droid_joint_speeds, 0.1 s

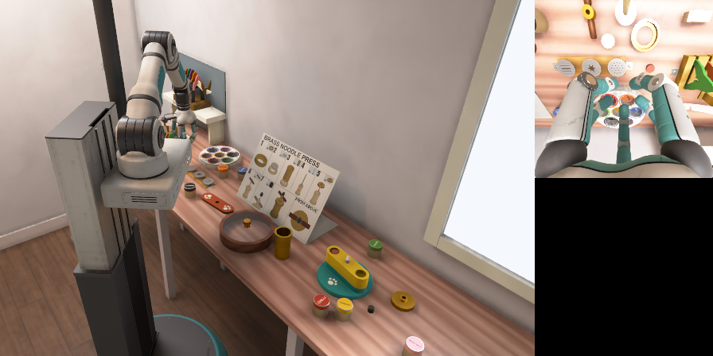R joints -91 53 79 0 48 14, 53 634 162, 0 -1 -100, 23 97 -1, 37, tips 0 -27 147, 25 -8 147, 16 22 147, -15 22 146, -25 -8 146. Torso joints 860. Base. Camera 427 -1064 1004, 0 85 -52, 100 2 4

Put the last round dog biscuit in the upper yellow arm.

[-0.16, 0.67, -1.02, 0.03, 0.37, -0.16, 0.76, 0.000, 0.000, 0.000, 0.000, 0.000, 0.000, 0.000, 0.000, 0.000, 0.000, 0.000, 0.000, 0.000, 0.000, 0.000, 0.000, 0.000, 0.000, 0.00]
